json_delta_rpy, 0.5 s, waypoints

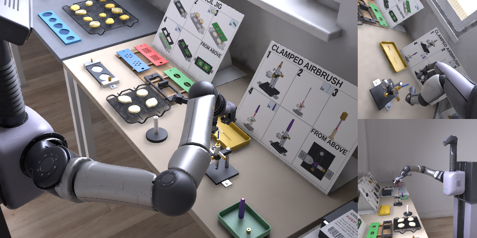R 520 -224 178, 6 2 -100, 99 13 6, 17, tips 14 19 91, 14 60 91, 5 36 62, -8 34 55. Base. Camera -240 -892 972, 53 59 -61, 74 -68 -1

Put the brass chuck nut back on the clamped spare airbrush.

{"arm": {"position": {"x": -0.1, "y": 0.5, "z": 12.8}, "rotation": {"roll": -1.3, "pitch": 3.3, "yaw": -0.1}, "grip": 0.22, "thumb": {"thumb_x": -0.9, "thumb_y": -0.8, "thumb_z": -0.6}, "index": {"index_x": 0.0, "index_y": 0.6, "index_z": 0.0}, "middle": {"middle_x": 0.0, "middle_y": 0.0, "middle_z": 0.1}, "ring": {"ring_x": 0.0, "ring_y": 0.3, "ring_z": -0.4}}}
